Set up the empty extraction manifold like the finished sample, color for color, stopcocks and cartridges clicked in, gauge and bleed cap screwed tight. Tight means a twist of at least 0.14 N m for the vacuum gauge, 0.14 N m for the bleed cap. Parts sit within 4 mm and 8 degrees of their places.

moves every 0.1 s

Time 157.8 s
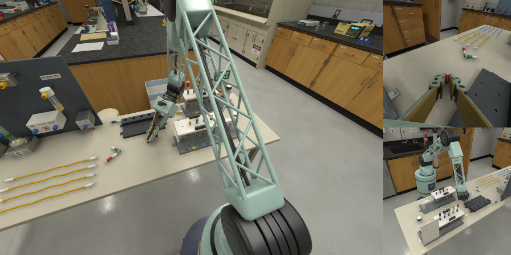C545 R438663392456562435417500556012e494507394

hold
hold
R503489505
R506477508501500499500
R512467507504503494500
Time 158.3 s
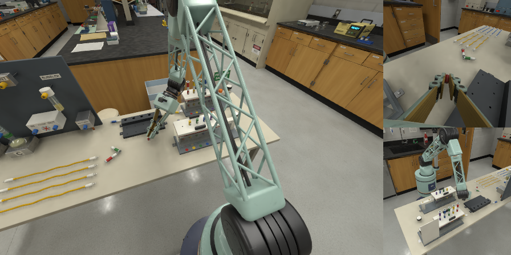C545 R440656394456563436418500557012e496503392

R515463503506506488500
R516464500509507484500
R515471499511508481500
R515475497511508479500
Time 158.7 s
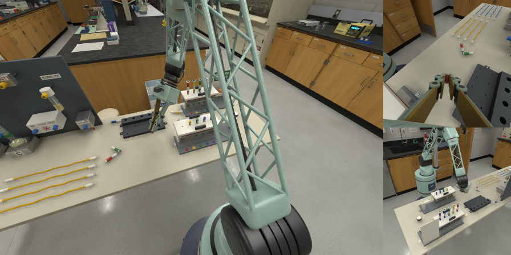C545 R447642395465580452428510569012e501481373

R517475497512509477500
R517475496513510476500
R518476495513509476500
R518478496512509476500
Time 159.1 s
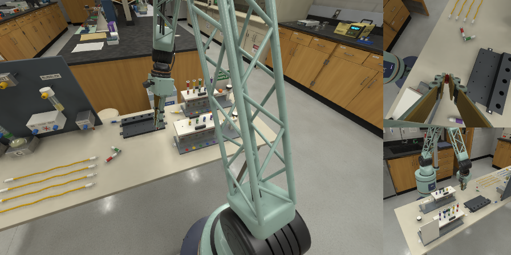C545 R454633393484594469442516580012e500464349

R517479496512509477500
R517480496512509477500
R518481495512510477500
R519482496512510476500
